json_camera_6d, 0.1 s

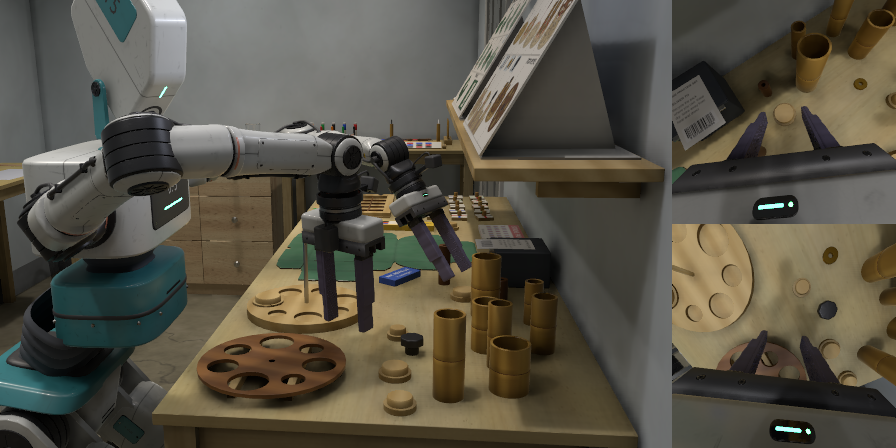R 19 146 1118, 7 95 29, 73 15 -66, 62. L 230 86 1372, 48 87 -14, -58 20 -79, 64. Base. Camera 458, -2 -97 -23
{"right": {"position": [0.019, 0.146, 1.118], "rotation": [0.675, -0.258, 0.691, 0.735, 0.148, -0.662], "gripper": 0.062}, "left": {"position": [0.230, 0.086, 1.372], "rotation": [0.653, -0.461, -0.601, -0.585, 0.197, -0.787], "gripper": 0.064}, "base": [0.000, 0.000, 0.000]}

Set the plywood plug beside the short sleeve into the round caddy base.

{"right": {"position": [0.048, 0.156, 1.079], "rotation": [0.696, -0.220, 0.684, 0.717, 0.149, -0.682], "gripper": 0.062}, "left": {"position": [0.229, 0.086, 1.372], "rotation": [0.653, -0.461, -0.601, -0.585, 0.196, -0.787], "gripper": 0.064}, "base": [0.000, 0.000, 0.000]}
